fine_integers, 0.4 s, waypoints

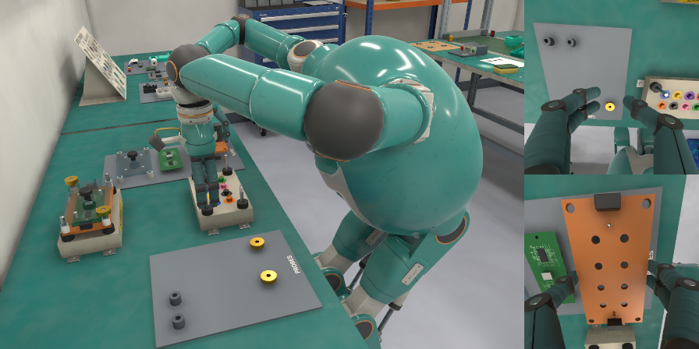R 391 -293 858, -1 0 -100, -100 3 1, 91, tips 0 -54 146, 12 54 147, -12 54 147. L 458 194 951, 0 0 -100, 1 -100 0, 31, tips 0 25 146, 12 -23 147, -12 -24 147. Base. Camera 520 891 1347, -21 -86 -46, -96 26 -5
39083,-29320,85750,21855,-22448,-24,9113,0,-5381,14593,1151,5442,14681,-1151,5442,14682,45849,19371,95074,-31414,-125,-61,3148,0,2490,14596,1152,-2330,14672,-1152,-2405,14720,0,0,0

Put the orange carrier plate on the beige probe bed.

39393,-22807,91613,21966,-22347,-27,7662,0,-4066,14581,1152,4493,14720,-1152,4492,14720,45836,19385,95069,-31416,-125,-63,3184,0,2497,14592,1152,-2334,14665,-1151,-2422,14714,-1,3,0
